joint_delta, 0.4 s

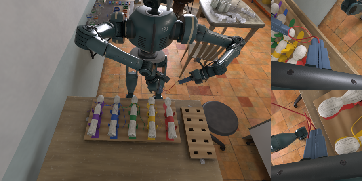R joints 115 20 -116 110 -65 38 0, 386 56 117, 0 48 -88, 97 -21 -12, 0. L joints 31 79 -33 127 -59 63 -123, 328 183 130, -2 -76 -65, -39 60 -69, 0. Torso joints 398. Base. Camera 838 -95 771, -56 1 -83, -2 100 2

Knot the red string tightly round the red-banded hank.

R477473494497459492441500 L461546498511507476421500
